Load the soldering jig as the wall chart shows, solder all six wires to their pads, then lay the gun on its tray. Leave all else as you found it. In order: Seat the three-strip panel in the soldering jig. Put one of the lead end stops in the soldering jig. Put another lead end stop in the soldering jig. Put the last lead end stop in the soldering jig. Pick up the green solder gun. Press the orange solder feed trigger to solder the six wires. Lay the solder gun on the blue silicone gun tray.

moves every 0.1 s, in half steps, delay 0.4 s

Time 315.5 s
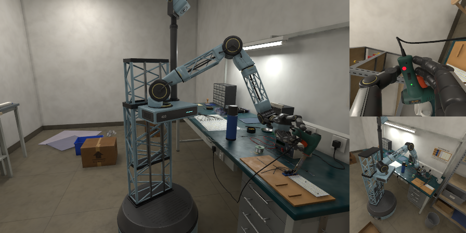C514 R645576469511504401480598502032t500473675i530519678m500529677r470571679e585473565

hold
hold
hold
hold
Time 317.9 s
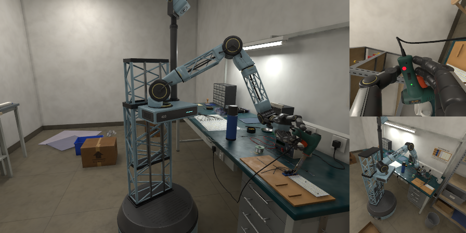C514 R645576469511504401480598502032t500473675i530519678m500529677r470569679e585473565

hold
hold
hold
hold
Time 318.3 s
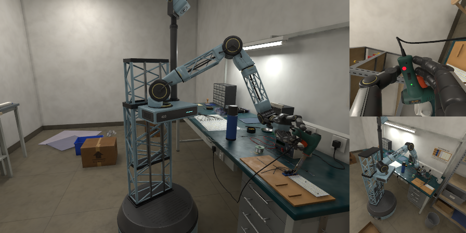C514 R645576469511504401480598502032t500473675i530519678m500529677r470569679e585473565

hold
hold
hold
hold
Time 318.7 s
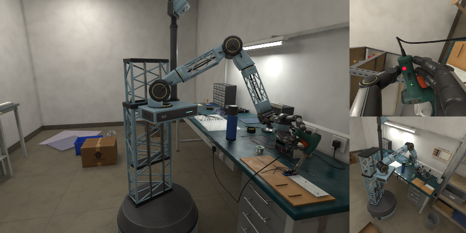C514 R645576469511504401480598502032t500473675i530519678m500529677r470569679e585473565

hold
hold
hold
R496502499
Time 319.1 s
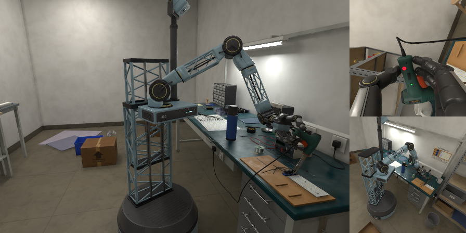C514 R645576469511504401480598502032t500473675i530519678m500529677r470569679e585473565

R491508498
R489514497
R489516497
R493514498
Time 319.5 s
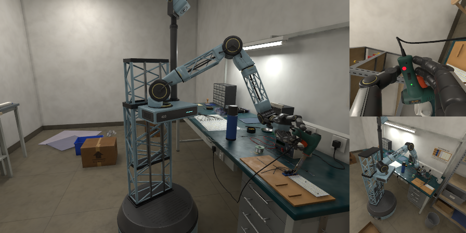C514 R644576469511504401480598502032t500473675i530519678m500529677r470569679e585473565

R496510499
R498508501
R498508501
hold
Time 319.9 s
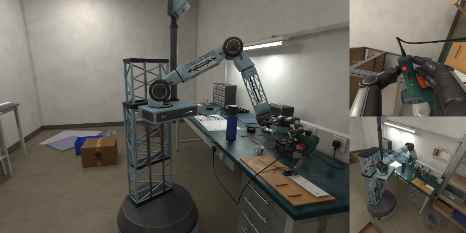C514 R643579469511504401480598501032t500473675i530519678m500529677r470569679e586475565

hold
hold
hold
hold
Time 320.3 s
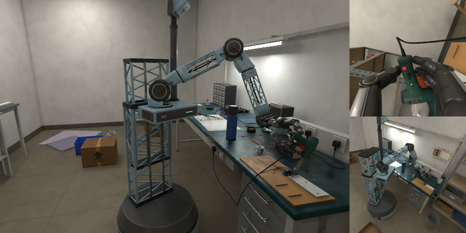C514 R642580469511504401480598501032t500473675i530519677m500529677r470569679e586476565

hold
hold
hold
hold
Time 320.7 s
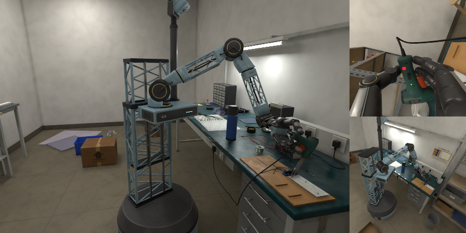C514 R642580469511504401480598501032t500473675i530519677m500529677r470569679e586476565

hold
hold
hold
hold
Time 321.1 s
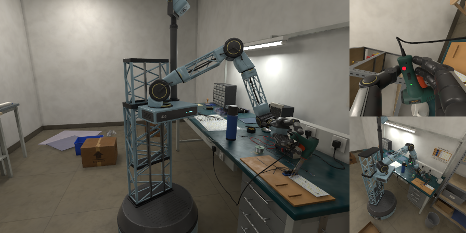C514 R642580469511504401480598501032t500473675i530519677m500529677r470569679e586476565

hold
hold
hold
Rr500489500
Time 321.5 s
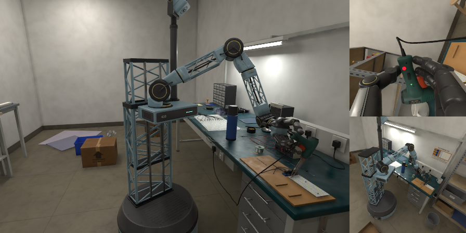C514 R642580469511504401480598501032t500473675i530519677m500529677r470569679e586476565

hold
Rr500490500
Rr500492499
Rr500490499
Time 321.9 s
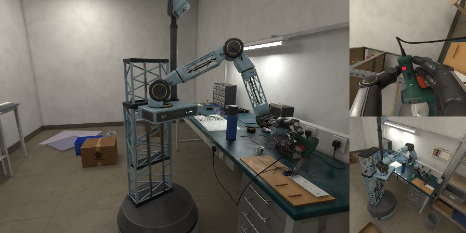C514 R642580469511504401480598501032t500473675i530519677m500529677r470567679e586476565

Rr500488499
hold
hold
hold
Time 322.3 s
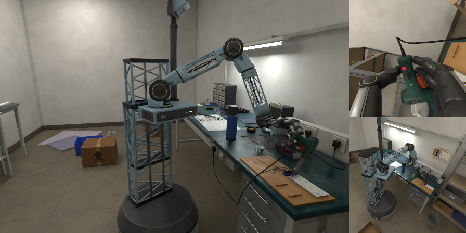C514 R642580469511504401480598501032t500473675i530519677m500529677r470558678e586476565

hold
hold
hold
hold
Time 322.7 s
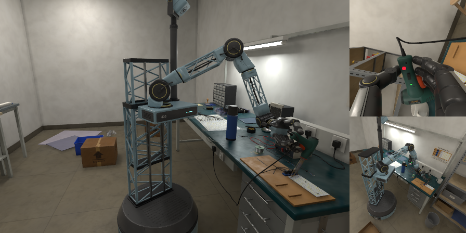C514 R642580469511503401480598501032t500473675i530519677m500529677r470555678e587477565

hold
Rr500496500
Rr500493500
Rr500491501
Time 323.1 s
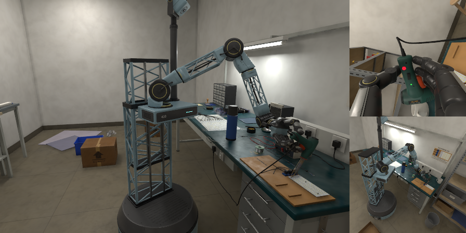C514 R642580469511503401480598501032t500473675i530519677m500529677r470555678e587477565

Rr500488500
Rr500486500
Rr500486499
hold
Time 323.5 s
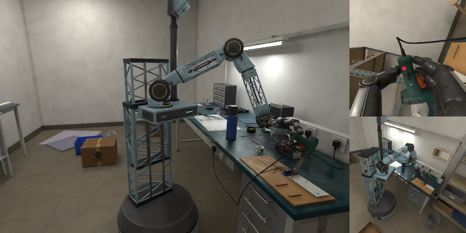C514 R642580469511503401480598501032t500473675i530519677m500528677r470555678e587477565

hold
hold
hold
hold
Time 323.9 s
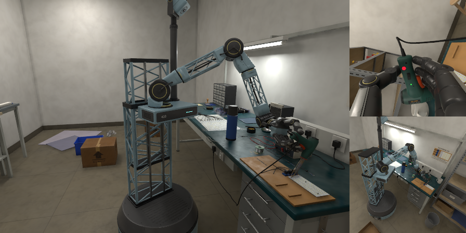C514 R642580469511504401479598501032t500473675i530519677m500528677r470550679e587477565

hold
hold
hold
Rr500512500
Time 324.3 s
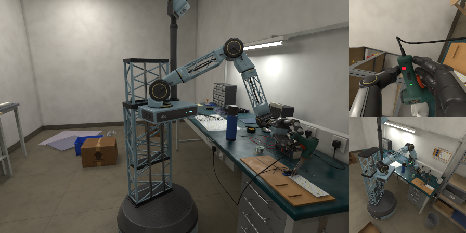C514 R642580469511503401479598501032t500473675i530519677m500528677r470550678e587477565

Rr500516499
Rr500516499
Rr500514498
Rr500501500
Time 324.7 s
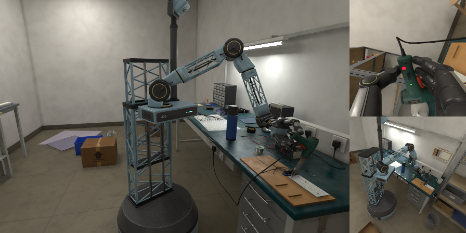C514 R642580469511503401479598501032t500473675i530519677m500528677r470553679e587477565

Rr500494501
hold
hold
hold
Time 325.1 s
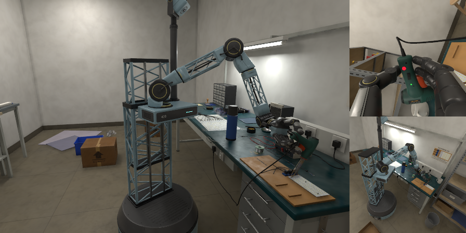C514 R642580469511504401480598501032t500473675i530519677m500529677r470569678e586476565

hold
hold
hold
hold
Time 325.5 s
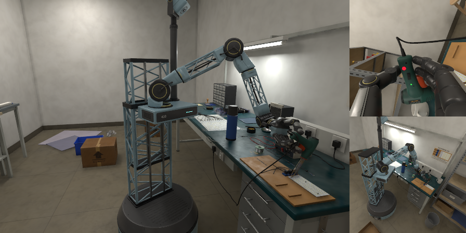C514 R642580469511504401480598501032t500473675i530519677m500528677r470563679e586476565

hold
hold
hold
hold
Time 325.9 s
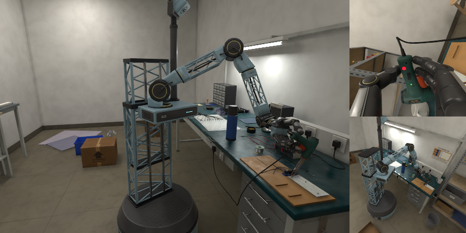C514 R642580469511504401480598501032t500473675i530519677m500528677r470563679e586476565

hold
hold
hold
hold
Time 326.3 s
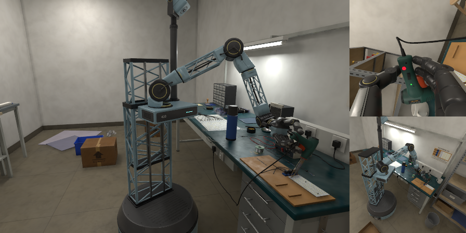C514 R642580469511504401480598501032t500473675i530519677m500528677r470563679e586476565

hold
R500498500
R500494500
R500488500
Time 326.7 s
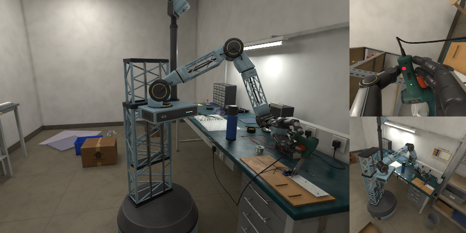C514 R642580469511504401480598501032t500473675i530519677m500528677r470563679e586476565

R500482500
R500482500
R500484500e494490493
hold
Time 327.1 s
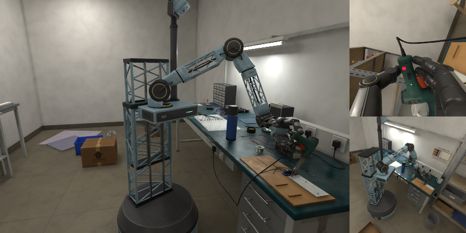C514 R642580469511504401480598501032t500473675i530519678m500529677r470563679e586476565

hold
hold
hold
hold
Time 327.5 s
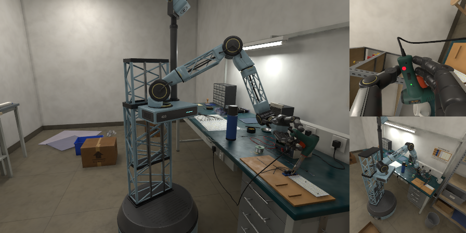C514 R642577469511504401480598502032t500473675i530519678m500529677r470563679e585473564

hold
hold
hold
hold
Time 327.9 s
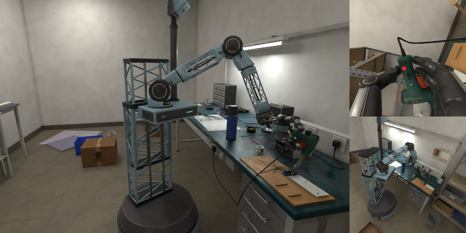C514 R642577469511504401480598501032t500473675i530519678m500529677r470563679e585473564

hold
hold
hold
hold
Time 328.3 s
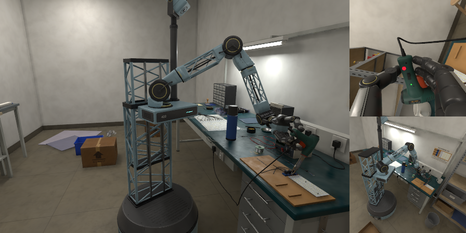C514 R642577469511504401480598501032t500473675i530519678m500529677r470563679e585473564

hold
hold
hold
hold
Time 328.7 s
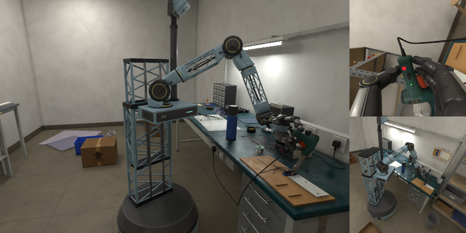C514 R642577469511504401480598501032t500473675i530519678m500529677r470563679e585473564

hold
hold
hold
hold
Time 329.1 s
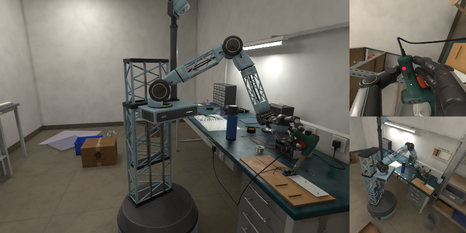C514 R642577469511504401480598501032t500473675i530519678m500529677r470563679e585473564

hold
hold
hold
hold
